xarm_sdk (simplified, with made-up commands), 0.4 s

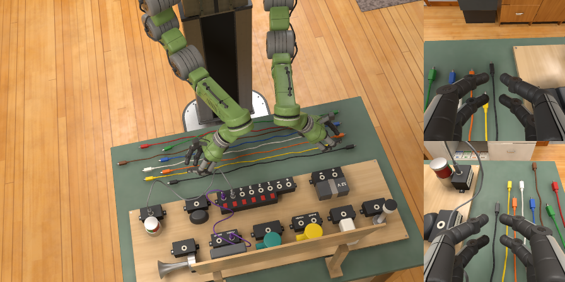R 501 -201 89, 10 -67 -73, -99 -11 -3, 15, tips 18 -16 147, 18 15 146, -18 16 147, -18 -16 147. L 506 285 87, 9 67 -74, 99 -10 3, 15, tips 18 15 147, 18 -16 147, -18 -16 146, -18 15 146. Base. Camera 1219 -164 1496, -49 3 -87, 19 98 -8
right.set_servo_cartesian([501.0, -200.7, 89.2, -177.5, -42.9, -85.7])
right.set_gripper_position(100)
right.move_thumb(18.4, -15.6, 146.8)
right.move_index(18.4, 15.3, 146.4)
right.move_middle(-18.4, 15.8, 146.5)
right.move_ring(-18.4, -16.0, 146.8)
left.set_servo_cartesian([505.6, 285.2, 87.1, 177.7, -42.2, 85.7])
left.set_gripper_position(101)
left.move_thumb(18.4, 15.3, 146.8)
left.move_index(18.4, -15.7, 146.6)
left.move_middle(-18.4, -15.6, 146.2)
left.move_ring(-18.4, 15.2, 146.5)
base.move(0.0, 0.0, 0.0)

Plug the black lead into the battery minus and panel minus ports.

right.set_servo_cartesian([501.0, -198.5, 75.3, -180.4, -45.0, -80.3])
right.set_gripper_position(101)
right.move_thumb(18.4, -15.8, 146.1)
right.move_index(18.4, 15.6, 146.5)
right.move_middle(-18.4, 16.2, 146.4)
right.move_ring(-18.4, -16.1, 146.9)
left.set_servo_cartesian([505.7, 283.8, 72.7, 179.7, -44.9, 81.3])
left.set_gripper_position(99)
left.move_thumb(18.4, 15.4, 146.2)
left.move_index(18.4, -15.8, 146.5)
left.move_middle(-18.4, -16.3, 146.3)
left.move_ring(-18.4, 15.7, 147.2)
base.move(0.1, 0.0, 0.0)
